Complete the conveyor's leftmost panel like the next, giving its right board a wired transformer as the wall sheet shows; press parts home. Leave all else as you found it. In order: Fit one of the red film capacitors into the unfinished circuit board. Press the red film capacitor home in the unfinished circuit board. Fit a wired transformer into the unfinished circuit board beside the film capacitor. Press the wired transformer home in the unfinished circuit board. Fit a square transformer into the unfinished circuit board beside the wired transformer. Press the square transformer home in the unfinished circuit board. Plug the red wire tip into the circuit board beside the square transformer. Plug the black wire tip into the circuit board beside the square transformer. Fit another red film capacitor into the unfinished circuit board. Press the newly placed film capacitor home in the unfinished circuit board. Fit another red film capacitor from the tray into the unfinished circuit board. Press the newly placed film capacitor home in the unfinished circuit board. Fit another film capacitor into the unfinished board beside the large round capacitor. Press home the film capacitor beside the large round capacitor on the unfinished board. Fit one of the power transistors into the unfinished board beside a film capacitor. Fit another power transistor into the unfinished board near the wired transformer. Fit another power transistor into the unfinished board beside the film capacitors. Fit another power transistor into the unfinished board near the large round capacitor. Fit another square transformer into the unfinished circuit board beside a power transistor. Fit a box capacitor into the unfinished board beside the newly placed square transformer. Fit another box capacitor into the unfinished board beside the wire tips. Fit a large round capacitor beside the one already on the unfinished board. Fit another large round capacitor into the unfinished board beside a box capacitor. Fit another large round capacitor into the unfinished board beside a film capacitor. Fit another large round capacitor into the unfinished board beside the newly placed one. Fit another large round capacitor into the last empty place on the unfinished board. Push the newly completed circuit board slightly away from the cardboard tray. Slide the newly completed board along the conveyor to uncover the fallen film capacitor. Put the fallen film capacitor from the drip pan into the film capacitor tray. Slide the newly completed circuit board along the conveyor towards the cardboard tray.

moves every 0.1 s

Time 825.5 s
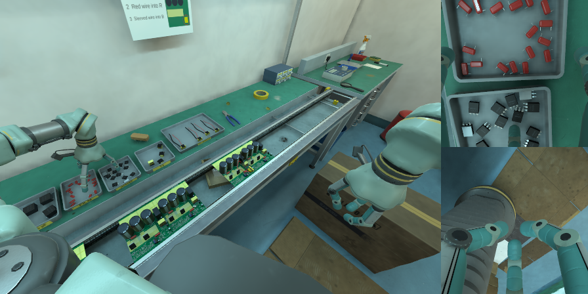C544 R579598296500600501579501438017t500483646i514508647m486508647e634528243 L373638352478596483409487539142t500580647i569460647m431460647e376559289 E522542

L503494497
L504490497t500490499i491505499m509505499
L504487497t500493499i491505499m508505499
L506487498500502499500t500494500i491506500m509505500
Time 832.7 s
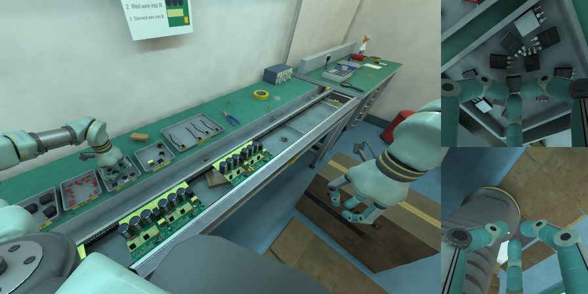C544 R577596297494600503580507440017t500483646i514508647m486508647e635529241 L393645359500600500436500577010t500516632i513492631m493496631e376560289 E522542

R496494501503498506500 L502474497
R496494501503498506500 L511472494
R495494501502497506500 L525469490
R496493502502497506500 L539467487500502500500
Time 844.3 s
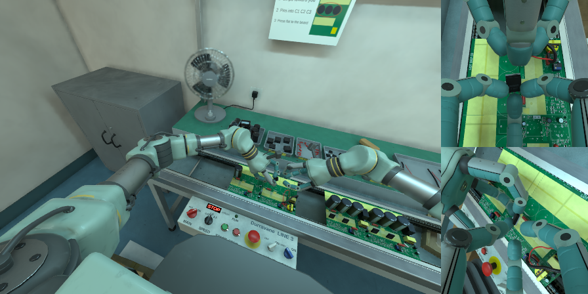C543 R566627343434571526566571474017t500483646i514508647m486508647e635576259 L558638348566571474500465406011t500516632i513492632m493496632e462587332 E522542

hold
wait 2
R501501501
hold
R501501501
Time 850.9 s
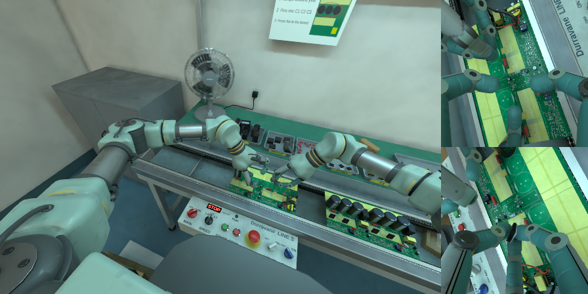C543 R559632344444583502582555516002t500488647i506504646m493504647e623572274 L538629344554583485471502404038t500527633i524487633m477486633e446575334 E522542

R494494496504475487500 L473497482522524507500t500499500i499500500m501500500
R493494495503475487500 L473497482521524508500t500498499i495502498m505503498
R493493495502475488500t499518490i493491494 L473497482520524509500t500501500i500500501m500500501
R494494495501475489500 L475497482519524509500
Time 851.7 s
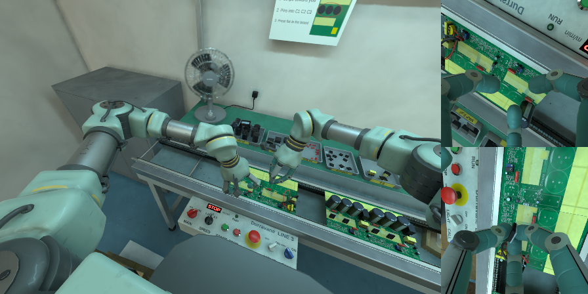C543 R554628342474595480567532567002t500488647i506504646m494504646e606556287 L525626334538593506423534446036t500526632i523487633m478487633e442561335 E522542

R494497493496473492500 L517498485522523503500
R494500494496475492500 L518498485523523504500e498479501
R496515494496482495500 L518498486523522505500e504468501
R498529495498490497500 L518498486523522507500e508466501
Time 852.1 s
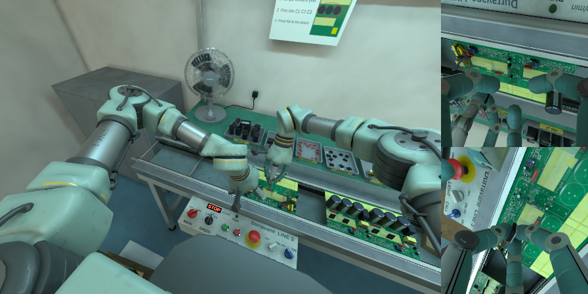C543 R552629340492595469545531584002t500488647i506504646m494504646e594553293 L532625329537590524410541488036t500526632i523487633m478487633e454553337 E522542

R502539494 L518498486522522508500e514467498
R503538495 L517498487522521509500e512471498
R502531495500500500500 L515498489518518508500
R501522495 L511499492514513507500
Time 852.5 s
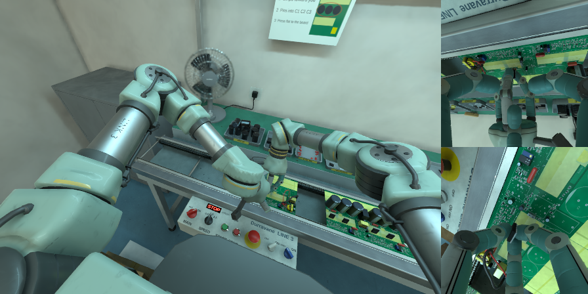C543 R552642340493595469544531584002t500488647i506504646m494504646e589562294 L537624325536586537407530521036t500526632i523487633m478487633e472541336 E522542

R501513495 L506500495508507504500
hold
hold
R502501496t499518490i495491496m513485489
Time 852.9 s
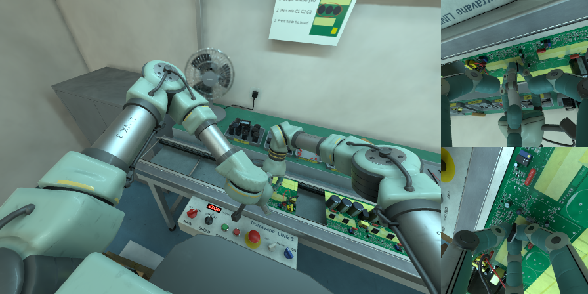C543 R552644340493595469544531584002t500488647i506504646m494504646e589564294 L537624324536584540407527526036t500526632i523487633m478487633e478539335 E522542

hold
Rt499518490
Rt499518490
Rt499518490
R502501495t499518490 L502501501
R501500494t499518490 L502501502
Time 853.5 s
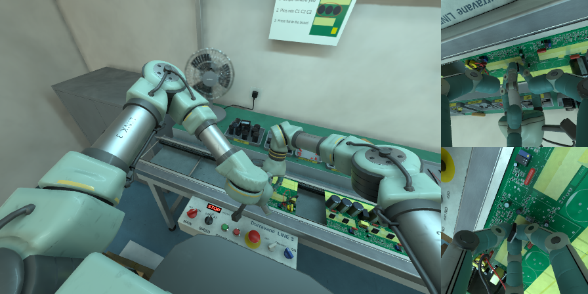C543 R552644340493595469544531584002t500488647i506504646m494504647e589564294 L538624324536584540407527526036t500526632i523487633m478487633e477539335 E522542

Rt499518490
Rt499518490
Rt499518490
Rt499518490
Rt499518490
R503504496t499518490
R503507497501500499500t499518490
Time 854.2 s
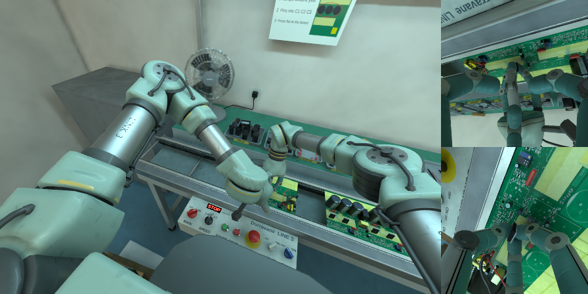C543 R552644340493595469544531584002t500488647i506504646m494504647e589564294 L538624325536584540407527526036t500526632i523487633m478487633e477539335 E522542

R503508496t499518490
R503506496t499518490
R503504495t499518490
R503503496t499518490
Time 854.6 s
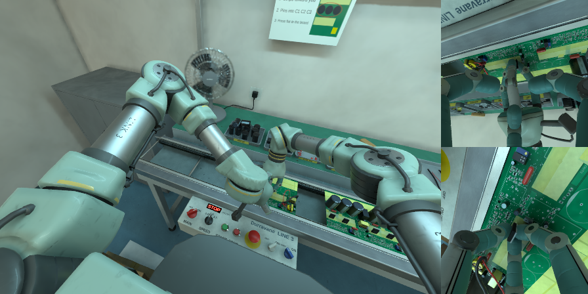C543 R552646340493595470544530585002t500488647i506504646m494504647e589565294 L538624325536584540407527526036t500526632i523487633m478487633e477539335 E522542

Rt499518490
Rt499518490
R502502495t499519490
Rt499519490 L502501500
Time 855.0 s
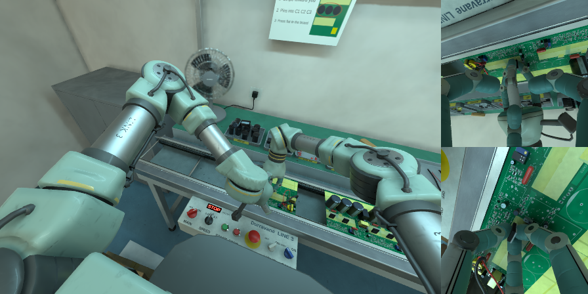C543 R552646340493595470544530585002t500488647i506504646m494504646e589565294 L538624325536584540407527526036t500526632i523487633m478487633e477539335 E522542

R502502496t499519489
Rt499518489
Rt499519489
R501502495t499518490
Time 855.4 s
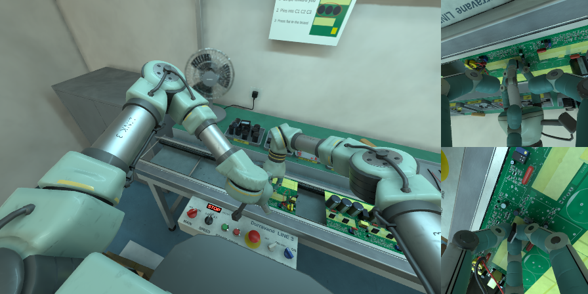C543 R552646341493595470544530585002t500488647i506504646m494504646e588565294 L538624325536584540407527526036t500526632i523487633m478487633e477540335 E522542

R501502494t499518490
Rt499518490
Rt499518490
R503501495t499518490
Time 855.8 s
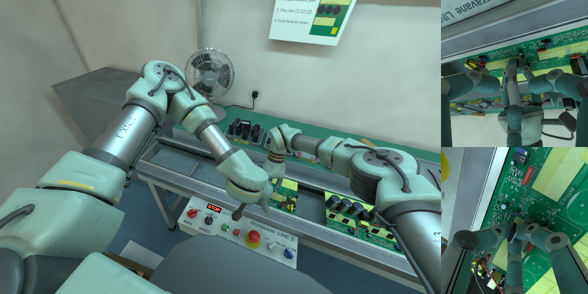C543 R552646340493595470544530585002t500488647i506504646m494504646e588565294 L538624325536584540407527526036t500526632i523487633m478487633e477539335 E522542

Rt499518490
R503502496t499518490
Rt499518490
Rt499518490
Rt499518490
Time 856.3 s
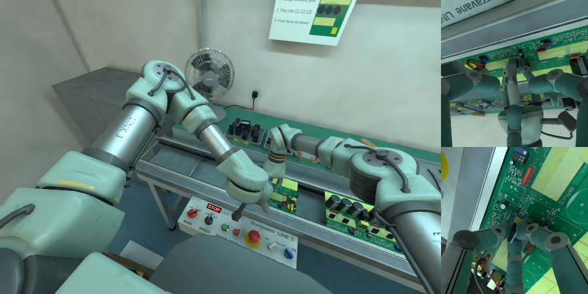C543 R552646340493595470544530585002t500488647i506504646m494504646e588566294 L538624325536584540407527526036t500526632i523487633m478487633e477539335 E522542

Rt499518490
Rt499518490
Rt499518490
R501502495t499530480i482484485m524479477
R502504495t499540467i468477467m536474458
R502505495t499543461i464475459m539473449
R502506495t499542461
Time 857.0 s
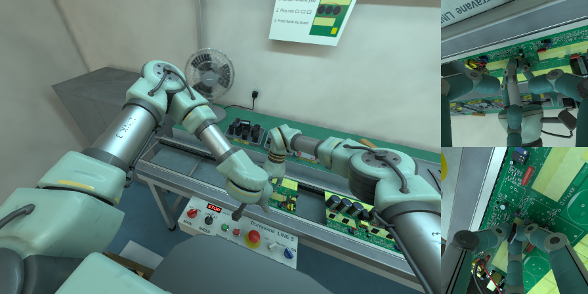C543 R552647341493595470544530585000t500489647i505503645m495504646e588566294 L538624325536584540407527526036t500526632i523487633m478487633e477539335 E522542

R502507495t499541464i465476460
R502508495500500500500t499541465
R502509494t499541464i466476461m538473451
R502511494t499541464
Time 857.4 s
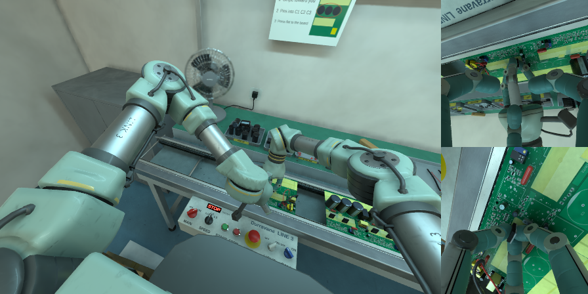C543 R552647341493595470544530585000t500489646i505502645m495503645e588566294 L538624325536584540407527526036t500526632i523487633m478487633e477540336 E522542

R502512494500500500500 L502501501
R502513494t500540467i461478451m540477450
R502514494
hold
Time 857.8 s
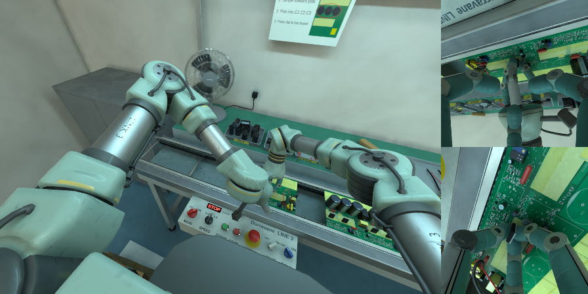C543 R552647342493595471544530585000t500488647i505502644m495502644e588567295 L538624325536584540407527526036t500526632i523487633m478487633e477540336 E522542

hold
R502508494i461478453m540477452
R502504494t500533478i467482467m534481467
R502503494t500512494i487492491m514492491
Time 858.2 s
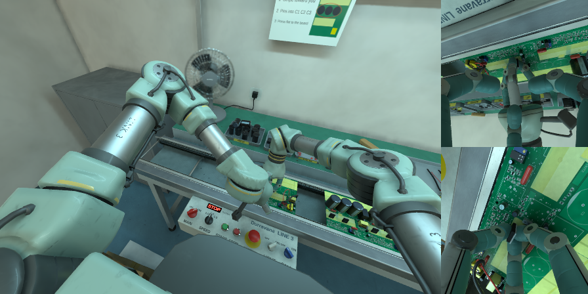C543 R552647341493595470544530585000t500488647i505502645m495503645e588567294 L538624325535585540407527526036t500526632i523487633m478487633e477540336 E522542

Rt500499500i500499500m500499500
Rt500498500i501500500m499500500
Rt500497499i502501499m498501499
Rt500498499
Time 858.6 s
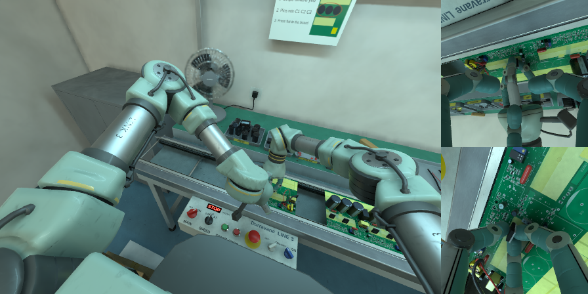C543 R552647341493595470544530585005t500484647i507503644m493503645e588566294 L538624325536584540407527526036t500526632i523487633m478487633e477539335 E522542

R501504494i502501500m498501500
hold
Ri502501501m498502501
R502500494i503502501
R502497494
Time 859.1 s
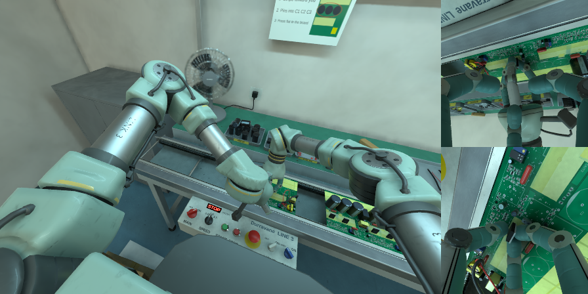C543 R552647340493595470544530585007t500483646i508504644m492505645e588566294 L538624325536584540407527526036t500526632i523487633m478487633e477539335 E522542

R502492495t500501500i503501501
R502487496t500502500
R502482496m501499500
R502481495i499499500m501499500
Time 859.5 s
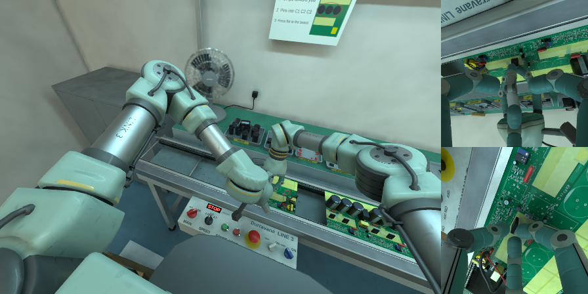C543 R552642340493595471544530585009t500485646i510506645m491505645e590563293 L538624325536584540407527526036t500526632i523487633m478487633e477539335 E522542

R502487495i499498500
R502495495i501500500m498501500
Ri502502501m496502501
Ri503503501
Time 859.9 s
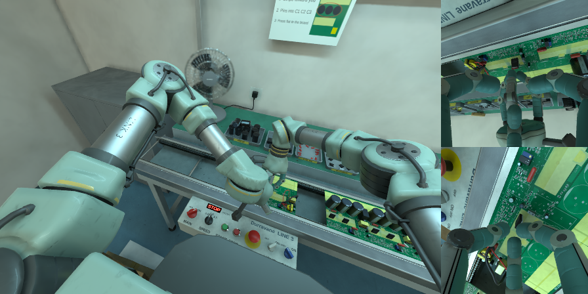C543 R552639340493595470544530585010t500485646i511506646m490506645e591560293 L538624325536584540407527526036t500526632i523487633m478487633e477539335 E522542

Rm497502501
R502500496 L500500500499499500500t500504500i503498500m497498500
R502488496 L495498501495490497500t500509504i510494507m489494507
R502475496 L489495502489481494500t500515512i517490514m482490514
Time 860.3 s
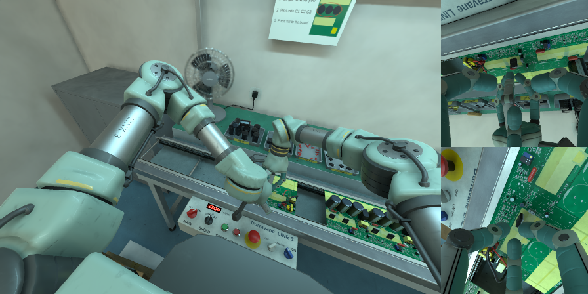C543 R552636340493595470544530585013t500485646i513507646m488507646e591559293 L536623325535585539406530518048t500531634i528484636m472484636e476540335 E522542

R503466495 L484494502486474493500t500526514i522487513m478487513
R504467493500501499500t500498500i502501500m498501500 L483493503485472492500t500526509i524486507m476486507
R507472490501507497500 L483493502485472493500t500528504i524487502m477486502
R511479486502513496500 L484494502486471493500t500528501i524486500m476486500
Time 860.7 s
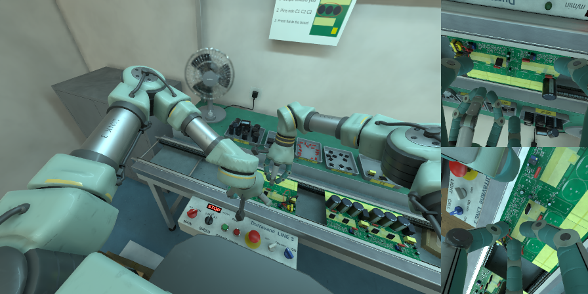C543 R553624339493596472549528583016t500484646i514508646m486508646e595550292 L529620326530589534410539479112t500563647i556468647m444467647e466542337 E522542

R514485482502517495500 L484493502486471494500t500523500i519489500m481489500
R516488481502519494500 L484493502487471494500m489494499
R516489480502519494500 L483493503487471495500
R515490480502519494500 L483494502487471495500
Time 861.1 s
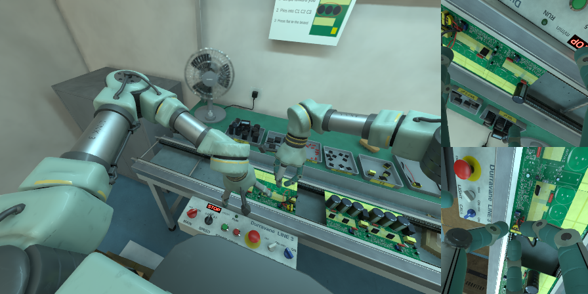C543 R558619333494597476569521569017t500483646i514508646m486508646e605545287 L522617327526592529429538441142t500582647i572459647m429459647e457544337 E522542

R515490480502519495500 L483494502487470495500
R516490481503520495500 L484493502488470496500
R517490481503520495500 L484493502489470497500
R517490480503520495500 L484493502489470497500
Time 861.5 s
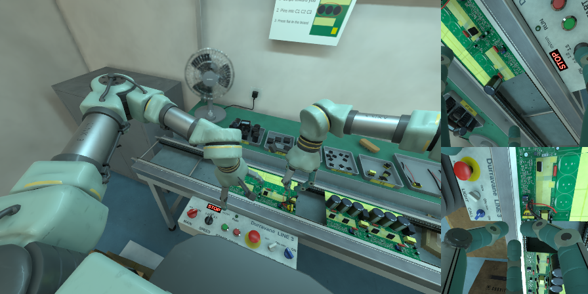C543 R563615326495598481585514550017t500483646i514508646m486508646e615541280 L516614328521595524460530414142t500582647i572459647m429459646e449546336 E522542

R516490480502520495500 L484494502489470497500
R515491481502520496500 L483494502489469497500
R515490481503519496500 L483494502490469498500
R516490481503519496500 L484493502490469499500
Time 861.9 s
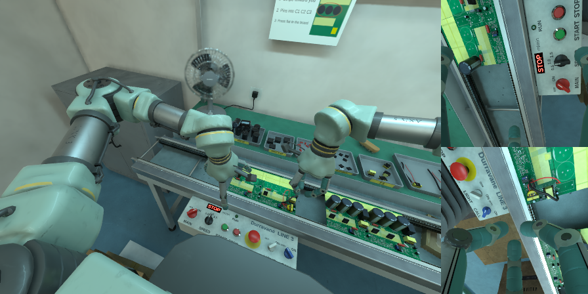C543 R569611320496599486596507528017t500483646i514508646m486508646e623538274 L508612329516597518498518402142t500582647i571459647m429459646e441547335 E522542

R517490481503519496500 L485493502491469499500
R517490481503520497500 L484493502491469500500
R516490481503520497500 L484493502492469500500
R516490481503520498500 L484493501492469500500
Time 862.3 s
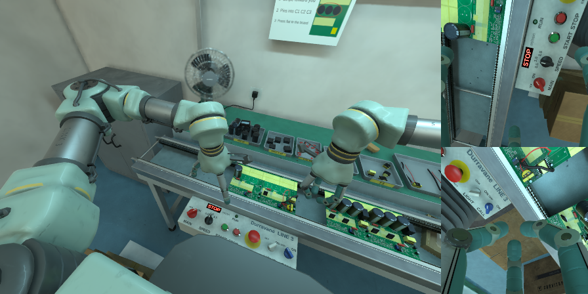C543 R574607313498600491600503502017t500483646i514508646m486508646e630535266 L501609330511599512537507408142t500582647i571459647m429459646e436548334 E522542

R516490481503520497500 L484493501492468501500
R517490481503520498500 L483494502493468501500
R516490481503520498500 L484493502493468502500
R517490482503520498500 L484493502494468502500
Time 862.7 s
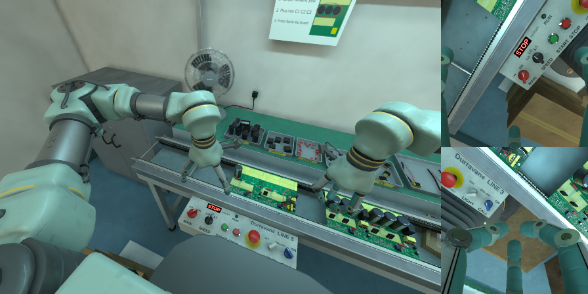C543 R579603307499600496597500477017t500483646i514508646m486508646e636533257 L494606330506600507572500430142t500582647i571459647m429459646e430548332 E522542

R516490482503520498500 L485493501494468503500
R516491483503518499500 L485494501495470503500
R511494488503512499500 L491496501496480502500
R506498494501506500500 L497498500498491501500
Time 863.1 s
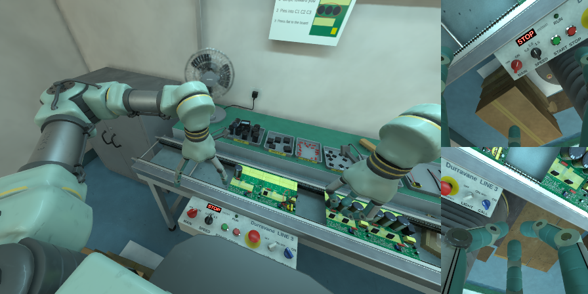C543 R584599302500600500591500458017t500483646i514508646m486508646e641532249 L489604331502600502590499457142t500582647i571459647m429459646e426548331 E522542

hold
R502501500
hold
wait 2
R503501499 L503501498
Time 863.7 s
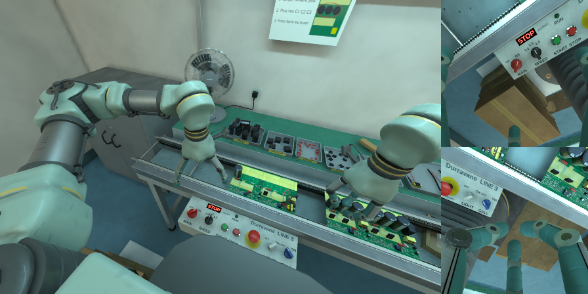C543 R584599301499600499590500457017t500483646i514508646m486508646e641532249 L489604331502600502591499458142t500582647i571459647m429459646e426548330 E522542

R504501500 L503501497
hold
L503500498
R503501499
hold
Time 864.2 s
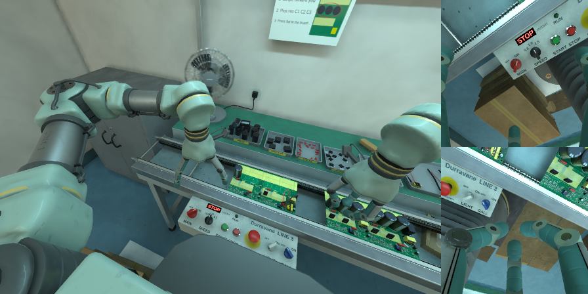C543 R584599301499600499590500457017t500483646i514508646m486508646e641532248 L489604331502600502591499458142t500582647i571459647m429459646e427548330 E522542

hold
R505499496501503499500 L499499499499494501500
R507497494501506499500 L497498500498489501500
R507498494501506500500 L497498500499490501500
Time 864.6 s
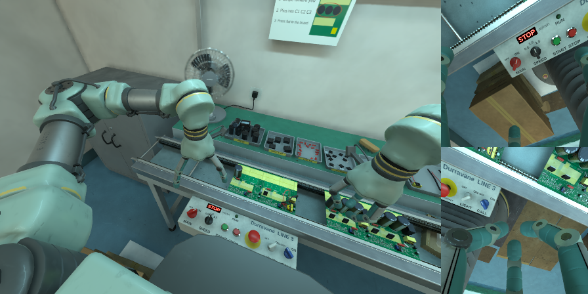C543 R585599300500600500588500453017t500483646i514508646m486508646e642532247 L487603331501600500594499465142t500582647i571459647m429459646e426547330 E522542

hold
hold
hold
hold
hold
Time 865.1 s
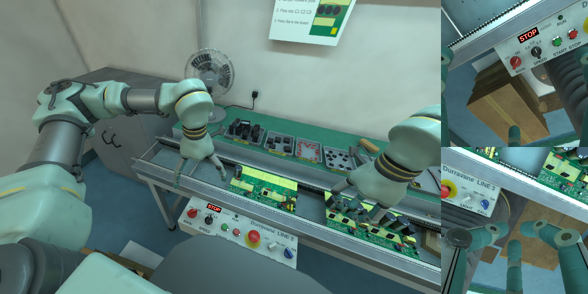C543 R585599300500600500587500451017t500483646i514508646m486508646e643532246 L487603331500600501595500467142t500582647i571459647m429459646e425547330 E522542

R502500499 B500499497
B501494487
B501488473
B502481459
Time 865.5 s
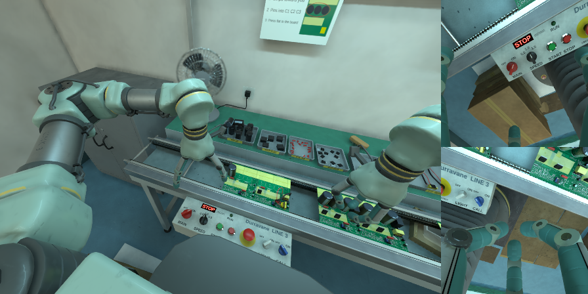C543 R586598299500600500587500451017t500483646i514508646m486508646e643532247 L488603331501600501594499467142t500582647i571459647m429459646e425547329 E522542

B502475447
B503470437
B502468429
B502466425
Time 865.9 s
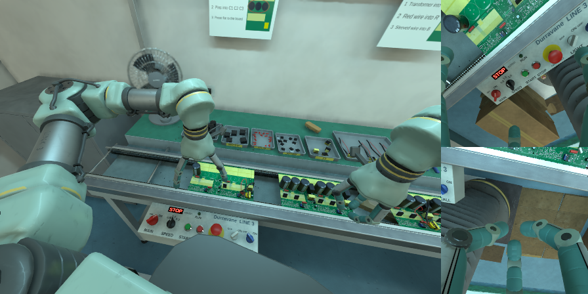C543 R586599299500600500587500451017t500483646i514508646m486508646e640532249 L487603331500600501594500467142t500582647i571459647m429459646e421547328 E522542

L500501498 B502465424
B502466425
B502468429
B502468433
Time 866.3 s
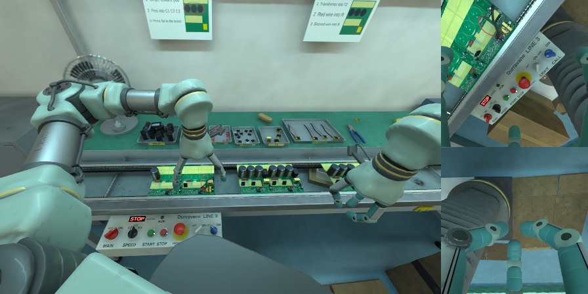C542 R584598303499600501587501452017t500483646i514508646m486508646e637533257 L486602334500600502594500467142t500582647i571459647m429459646e418549334 E522542

B503469440
B502478456
B502488472
R494501506 B501497487
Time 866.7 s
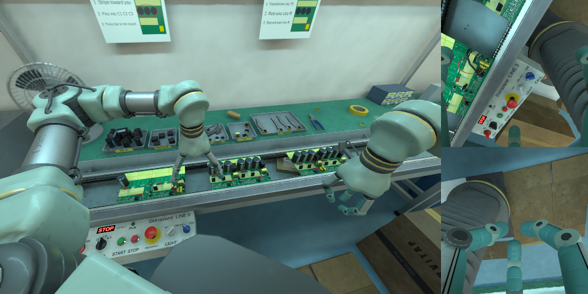C542 R581601306499600500587500451017t500483646i514508646m486508646e632533258 L482605337500600500595500467142t500582647i571459647m429459646e415551334 E522542

B503502492
R496498495501500499500 B508504484
L500500498500500500500 B515505470
R508504504 B523506455
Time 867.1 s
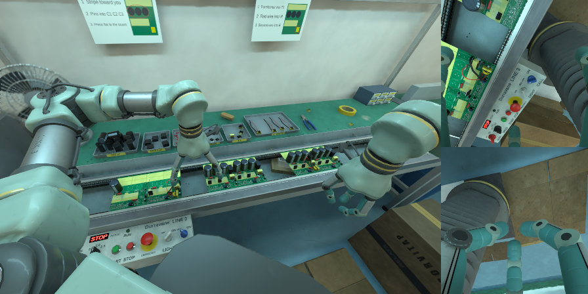C541 R582598307501600501588499452017t500483646i514508646m486508646e638533261 L484604338501600501595499467142t500582647i571459647m429459646e421551337 E522542

B532505443
B538505434
B541506429
B541506425
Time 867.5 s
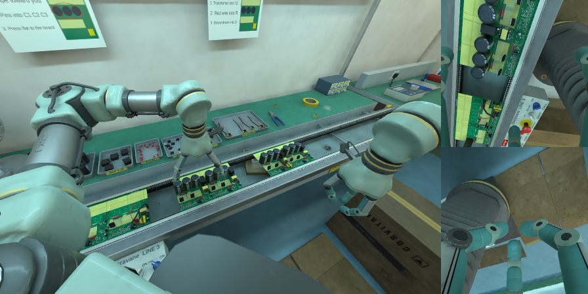C542 R583600306500600500587500451017t500483646i514508646m486508646e635534259 L484605337500600500594500467142t500582647i571459647m429459646e417550330 E522542

B541506426
B538506430
R502501500 L502500500 B533506438
B527503448
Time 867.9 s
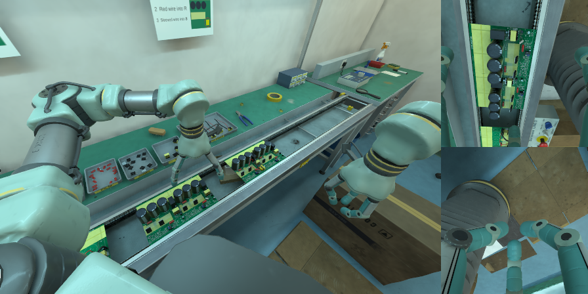C543 R582600302500600499587499451017t500483646i514508646m486508646e635532249 L483605333500600499595500467142t500582647i571459647m429459646e416549323 E522542

B521499460
B515498476
B510497496
hold
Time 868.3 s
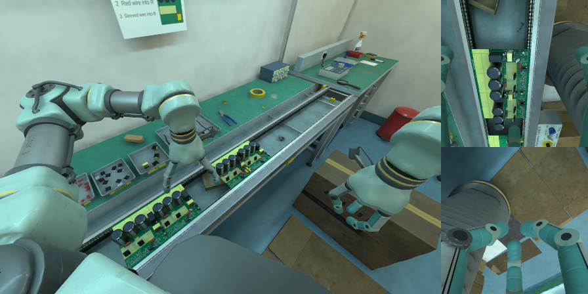C544 R579598293500600501587501451017t500483646i514508646m486508646e635530239 L479603325500600501595500468142t500582647i571459647m429459646e412547321 E522542

hold
L505504504
hold
hold
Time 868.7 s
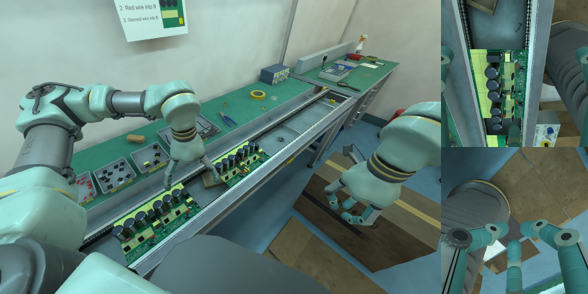C544 R577599297500600500587500451017t500483646i514508646m486508646e632530245 L479604328500600500595500467142t500582647i571459647m429459646e410548322 E522542

hold
hold
hold
hold
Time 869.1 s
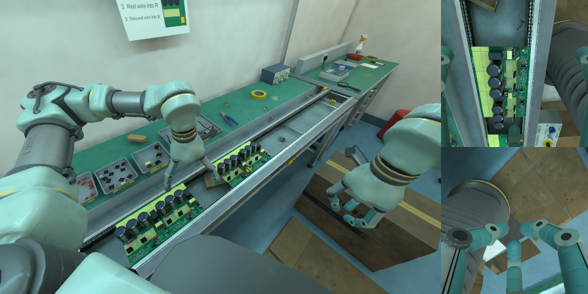C543 R578598296500600501587500451017t500483646i514508646m486508646e634530244 L480603327500600501595500467142t500582647i571459647m429459646e412548323 E522542

hold
R500502500 L497503502500498500500 B500500500
R500502500 L480506507500488500500
L460509511500476500500
